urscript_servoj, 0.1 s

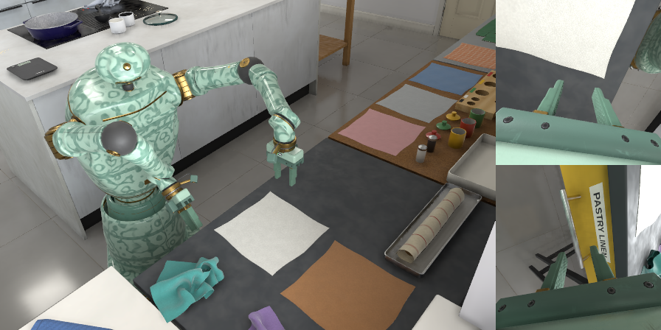R joints 134 -4 -141 129 -164 84 37, 500 -60 734, 71 0 -71, 71 1 71, 39. L joints 133 19 -125 62 -85 94 -85, 676 189 872, 0 0 -100, -100 -1 0, 49. Torso joints 140. Base. Camera 1378 -638 1734, -58 55 -60, 72 69 -6
servoj([2.3338, -0.0685, -2.4567, 2.2565, -2.8630, 1.4655, 0.6509]) # right
rq_move(164) # right
servoj([2.3227, 0.3339, -2.1880, 1.0850, -1.4899, 1.6453, -1.4841]) # left
rq_move(141) # left
set_torso([0.140])
set_base([0.000, 0.000, 0.0000])

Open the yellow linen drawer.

servoj([2.3231, -0.0768, -2.4632, 2.2403, -2.8627, 1.4568, 0.6552]) # right
rq_move(171) # right
servoj([2.3178, 0.3330, -2.1883, 1.0821, -1.4897, 1.6432, -1.4847]) # left
set_torso([0.141])
